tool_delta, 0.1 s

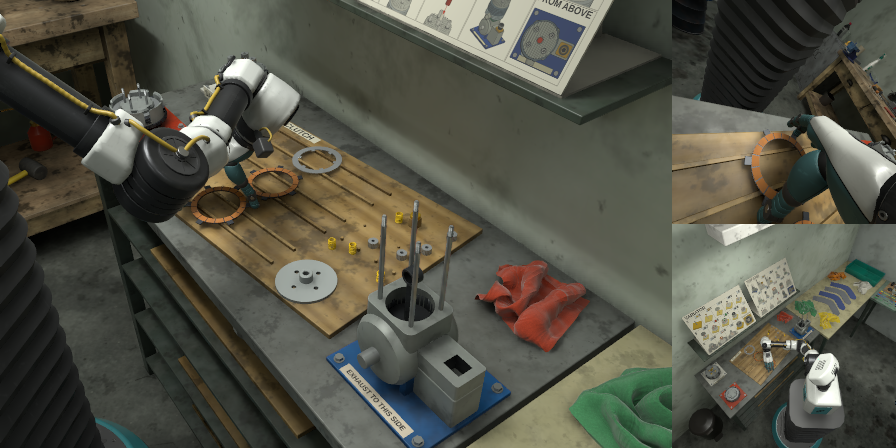R -211 727 997, -3 100 0, -100 -3 -8, 96, tips 15 -16 121, 24 119 117, 4 113 123, -16 131 109, -28 101 104. Base. Camera 759, 0 61 79, 100 0 0

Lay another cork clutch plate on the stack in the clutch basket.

R500501482500500500499t500506502i500508495m500493502r500503499l500500500 B500500500
